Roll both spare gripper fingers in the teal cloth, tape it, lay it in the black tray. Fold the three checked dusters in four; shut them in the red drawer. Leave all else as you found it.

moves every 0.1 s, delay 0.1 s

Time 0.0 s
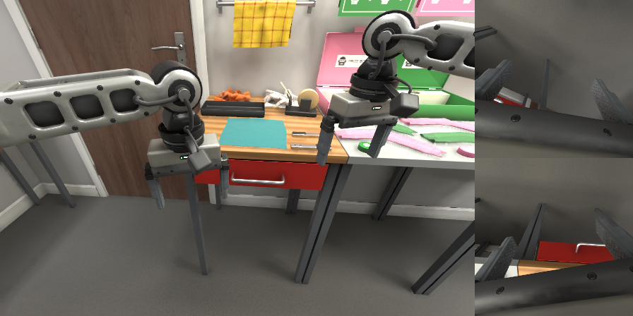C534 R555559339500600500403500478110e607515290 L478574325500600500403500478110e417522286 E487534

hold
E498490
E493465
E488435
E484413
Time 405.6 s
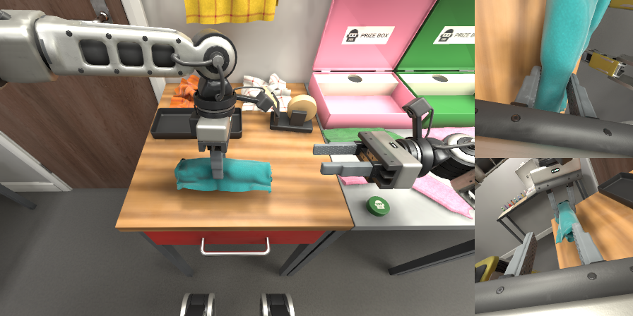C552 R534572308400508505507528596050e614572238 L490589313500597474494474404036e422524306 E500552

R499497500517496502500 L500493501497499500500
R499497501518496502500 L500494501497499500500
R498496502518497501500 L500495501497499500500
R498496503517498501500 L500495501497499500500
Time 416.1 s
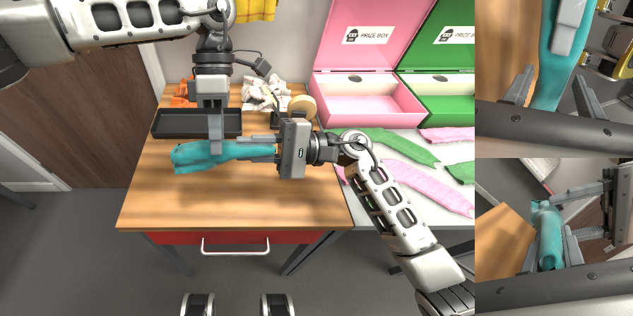C552 R498576317400500500500413549022e581594253 L489575317501587450501450413054e427523307 E500552

L498487507
L498488507
L498488507
L498488507
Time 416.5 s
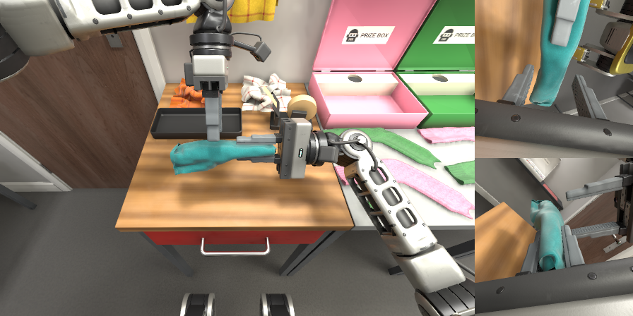C552 R498576317400500500500413549022e581594253 L488569320499586450500450414054e429520307 E500552

hold
L500498501
L500500500
hold
R500499500499500500500 L499500500501500500470
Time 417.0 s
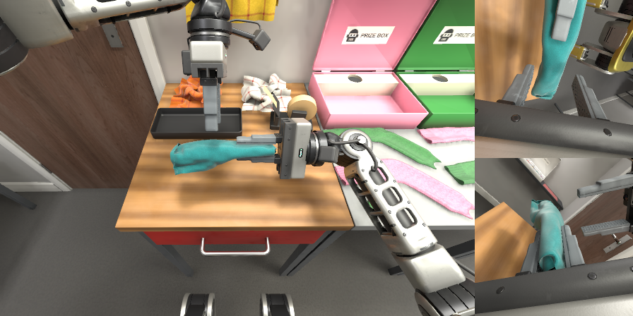C552 R498576317400500500500413550022e581594253 L488566322500586450500450414054e430519307 E500552

R500499500494500500500 L496499503503502498500
R500500500489500500500 L494497506505505497500e494492498
R500500499487500500500 L492496507506506496500
R500500499487500500500 L492496507506506496500
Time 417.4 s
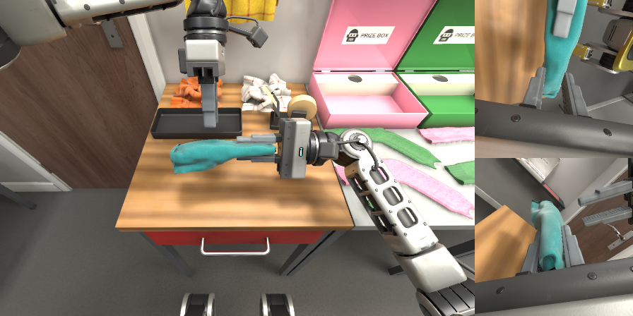C552 R498576317400500500500418557022e581594253 L487566323500588453496453412024e428518307 E500552

R499500499487500500500 L492497508507505496500
R500500500487501500500 L492497508507506497500
R500500500487501500500 L492496507506506497500
R500500499487500501500 L493496507506506496500
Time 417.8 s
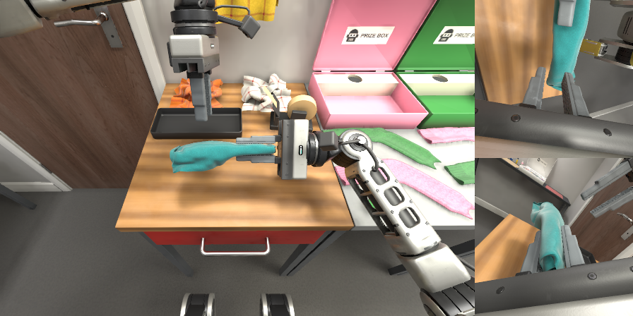C552 R498577317400501500500432574022e583593253 L483564327501593463484464408024e423515305 E500552

R500500499487500501500 L493497507507506496500
R500500499486500500500 L492497507507505496500
R500500499486500500500 L492496507506505496500
R500500499487500500500 L493496508506506497500
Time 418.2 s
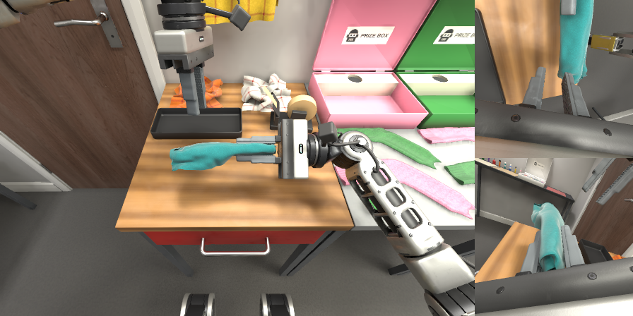C552 R498577316400500500500449586022e584593253 L479563330504596472475474407024e417515303 E500552

R500500499487500500500 L494496508506506497500
R500499500487500500500 L495497507506506496500
R500499500487500500500 L498498507506506496500
R500500500488500501500 L501498507505507496500
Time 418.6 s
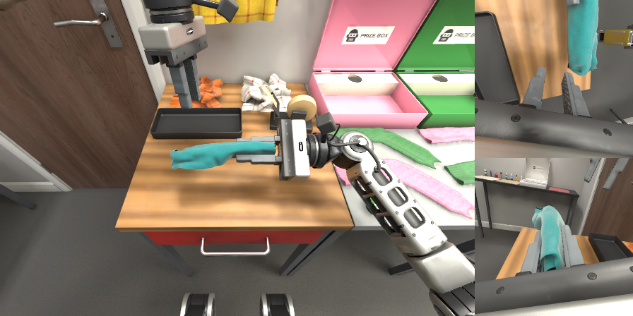C552 R498577316400501500500465594022e585592253 L477561333507598480466483407024e415514302 E500552

R500500500488500501500 L503499508505508496500
R500500500487500500500 L504500508505507496500
R500500500487500500500 L504500507505507496500
R500500500488500500500 L504500507505508496500
